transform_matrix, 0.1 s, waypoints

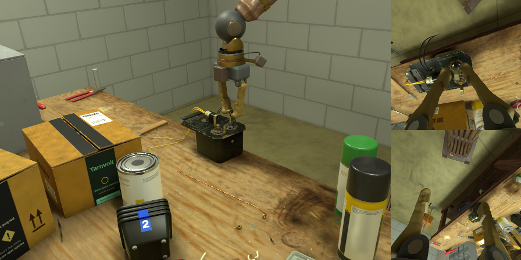R 363 29 383, 0 0 -100, 0 100 0, 100. L 569 295 124, 0 0 -100, -86 51 1, 22. Camera 322 1119 468, 36 -83 -42, -93 -37 -6
right matrix: -1.000 0.000 -0.001 0.363 0.000 1.000 -0.003 0.029 0.001 -0.003 -1.000 0.383; gripper: 0.100
left matrix: -0.507 -0.862 -0.005 0.569 -0.862 0.507 0.005 0.295 -0.002 0.006 -1.000 0.124; gripper: 0.022

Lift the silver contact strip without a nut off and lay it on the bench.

right matrix: -1.000 -0.001 0.000 0.363 -0.001 1.000 -0.002 0.029 0.000 -0.002 -1.000 0.383
left matrix: -0.499 -0.867 -0.003 0.569 -0.866 0.499 -0.005 0.295 0.006 0.001 -1.000 0.122; gripper: 0.000
